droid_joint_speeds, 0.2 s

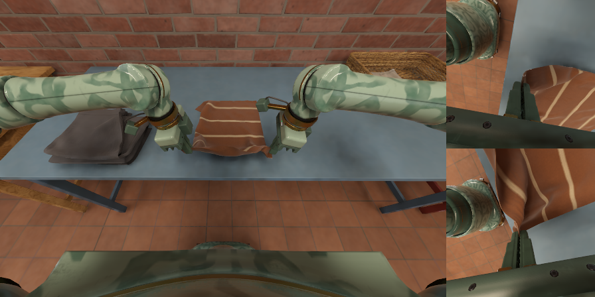R joints 95 48 -89 124 117 -99 26, 412 -151 125, 1 13 -99, 99 -16 -1, 2. L joints 95 42 -89 122 116 -94 18, 413 106 126, -1 -21 -98, 100 0 -1, 3. Torso joints 274. Base. Head 0 56. Camera 163 0 497, 56 0 -83, 0 -100 0

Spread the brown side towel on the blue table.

[0.00, -0.15, 0.01, -0.20, 0.02, -0.01, -0.05, 1.00, -0.01, 0.05, 0.03, -0.16, 0.06, -0.03, -0.21, 1.00, 0.000, -0.051, -0.034, 0.00, 0.00, 0.00]
